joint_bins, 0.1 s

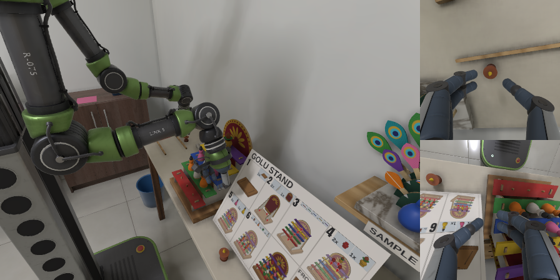R joints 3 -11 108 -28 -85 -103, 418 -264 175, 5 19 -98, -19 96 18, 23, tips 0 -20 145, 12 20 146, -12 19 147. L joints 4 15 60 -37 -66 -97, 548 306 70, -2 -8 -100, 26 96 -8, 44, tips 0 31 145, 12 -30 146, -12 -30 147. Torso joints 817. Base. Camera 142 -745 666, 41 76 -51, 88 -47 -1

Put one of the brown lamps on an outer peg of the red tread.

128 128 128 128 128 128 45 128 128 128 128 128 128 128 128 128 128 129 124 127 131 130 89 128 128 128 128 128 128 128 128 128 128 128 128 128
